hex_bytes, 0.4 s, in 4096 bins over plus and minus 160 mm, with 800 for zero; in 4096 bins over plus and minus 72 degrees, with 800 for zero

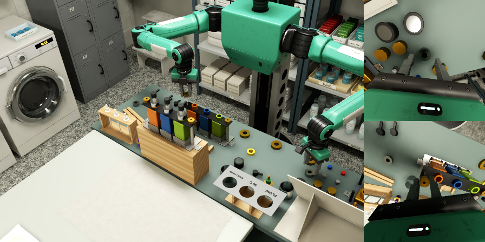R -48 983 1340, 1 100 0, 98 -1 -18, 24. L 438 1114 983, 0 100 0, -35 0 94, 52. Base. Camera 1162, -5 65 76, 100 7 0

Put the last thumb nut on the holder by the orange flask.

7EE80B8398027FB7D7D99800800800800800800869800800800
